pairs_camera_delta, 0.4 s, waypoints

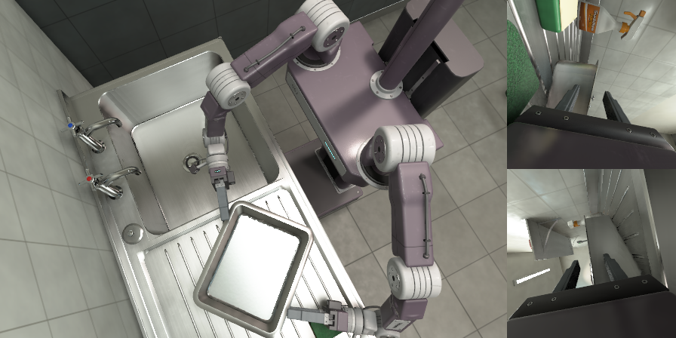R -83 145 992, 17 95 -27, 0 28 96, 54. L 102 396 917, -99 -11 4, 0 -28 -96, 54. Camera 1090, 0 -28 -96

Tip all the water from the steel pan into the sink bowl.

R: position x=+0 y=+0 z=-1 rotation rx=+0.2 ry=+0.3 rz=-0.5 grip=-54 | L: position x=+0 y=+1 z=+0 grip=-54
